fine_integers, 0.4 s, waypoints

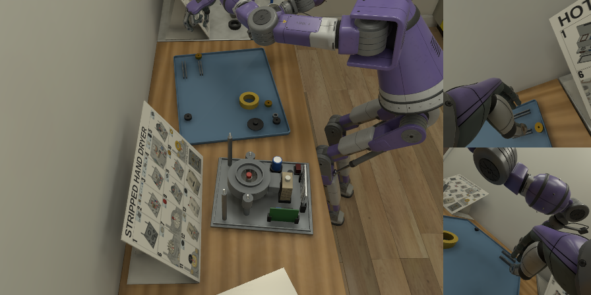R 477 39 131, 40 41 -82, 58 58 57, 12, tips 15 33 124, 23 60 126, 6 60 126, -10 41 66. L 690 101 159, 0 0 -100, -69 -72 0, 39, tips 15 -20 124, 24 -74 125, 6 -74 126, -10 -40 66. Base. Camera 27 1233 1027, 28 -56 -78, -90 -44 -1
47741,3863,13130,10634,25865,8123,1175,1519,3343,12404,2334,5997,12587,603,6040,12553,-1001,4055,6558,69047,10148,15933,-29117,11771,-15,3947,1456,-1958,12433,2351,-7419,12513,638,-7390,12565,-999,-4037,6617,0,0,0

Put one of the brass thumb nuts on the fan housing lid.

47749,3865,13121,10635,25866,8124,1223,1523,3340,12401,2330,5992,12588,601,6049,12559,-999,4055,6568,69365,10592,2201,-29058,11915,-41,3967,1467,-1935,12434,2349,-7425,12511,636,-7395,12562,-998,-4039,6639,-3,9,1
